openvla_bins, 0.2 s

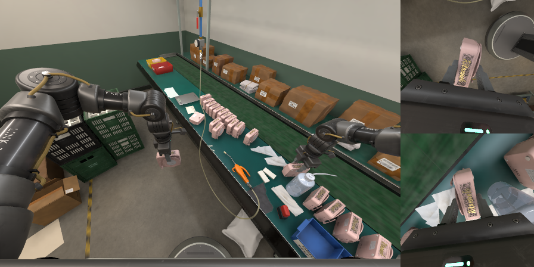R 538 181 738, 0 70 72, 4 72 -70, 41. L -153 105 648, 0 69 72, 15 71 -69, 41. Base. Head 0 46. Camera 742, 0 -70 -72

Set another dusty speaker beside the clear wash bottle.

128 130 130 128 128 128 82 128 128 128 128 128 128 82 128 128 128 128 128
